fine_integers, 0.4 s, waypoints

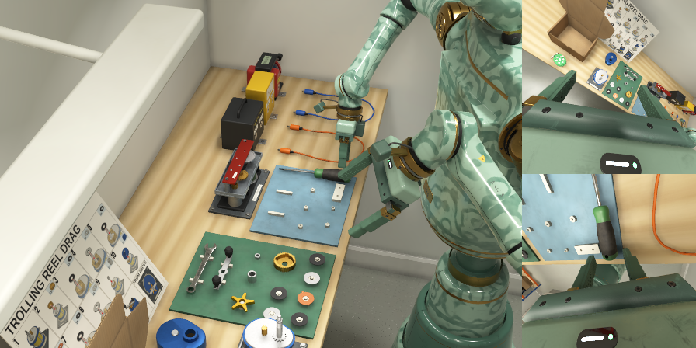R 254 -374 69, 10 27 -96, -33 -90 -29, 48. L 391 306 518, 66 -17 -73, -2 -98 21, 110. Base. Camera 636 1298 1396, -7 -77 -63, -99 10 -1
25411,-37437,6946,-28045,4970,-776,4836,39084,30595,51790,27422,839,10340,11000,0,0,0

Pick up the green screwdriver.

25786,-36225,2795,-27970,5267,-789,4036,39094,30595,51775,27422,838,10342,11000,-5,-7,-1
